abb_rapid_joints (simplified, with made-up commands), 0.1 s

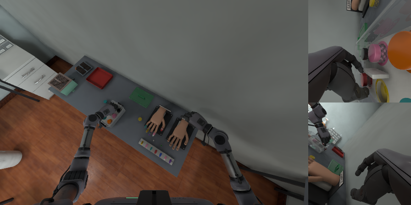R joints -25 29 122 82 -37 -66, 381 -206 187, 45 38 -81, 50 65 58, 18, tips 15 24 124, 22 69 125, 5 44 74, -11 40 66, -27 37 60. L joints -3 23 85 78 -38 -119, 509 337 66, 72 12 -68, -29 95 -14, 21, tips 15 -21 124, 23 -71 126, 5 -43 74, -11 -40 66, -27 -38 59. Torso joints 560. Base. Head 0 69. Camera 216 0 898, 36 0 -93, 0 -100 0
T_ROB_R: MoveAbsJ [-25.4,29.3,121.8,82.4,-37.1,-66.2], v10, fine, tool0;
T_ROB_R: g_MoveTo 17.5;
T_ROB_R: Set_thumb [14.7,23.8,123.9];
T_ROB_R: Set_index [22.5,69.1,125.3];
T_ROB_R: Set_middle [5.0,43.6,74.1];
T_ROB_R: Set_ring [-11.3,39.8,65.9];
T_ROB_R: Set_little [-27.0,37.4,59.7];
T_ROB_L: MoveAbsJ [-2.8,23.1,84.8,77.5,-38.3,-119.1], v10, fine, tool0;
T_ROB_L: g_MoveTo 21.2;
T_ROB_L: Set_thumb [14.6,-21.1,124.4];
T_ROB_L: Set_index [22.6,-71.3,125.9];
T_ROB_L: Set_middle [5.0,-43.4,74.1];
T_ROB_L: Set_ring [-11.3,-40.1,65.8];
T_ROB_L: Set_little [-27.2,-38.1,59.1];
Set_torso [560.4];
Set_base [0.0,0.0,0.0];
Set_head [0.1,68.7];

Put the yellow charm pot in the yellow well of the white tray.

T_ROB_R: g_MoveTo 17.4;
T_ROB_R: Set_thumb [14.8,23.8,123.9];
T_ROB_R: Set_index [22.3,69.1,125.3];
T_ROB_R: Set_middle [5.0,43.6,74.2];
T_ROB_R: Set_ring [-11.5,39.9,65.6];
T_ROB_R: Set_little [-27.0,37.4,59.8];
T_ROB_L: MoveAbsJ [-4.9,24.3,91.3,74.3,-40.3,-113.7], v300, fine, tool0;
T_ROB_L: g_MoveTo 27.5;
T_ROB_L: Set_thumb [14.6,-17.2,124.4];
T_ROB_L: Set_index [22.6,-76.1,125.9];
T_ROB_L: Set_middle [5.0,-43.5,74.4];
T_ROB_L: Set_ring [-11.5,-40.7,65.6];
T_ROB_L: Set_little [-27.5,-38.2,58.7];
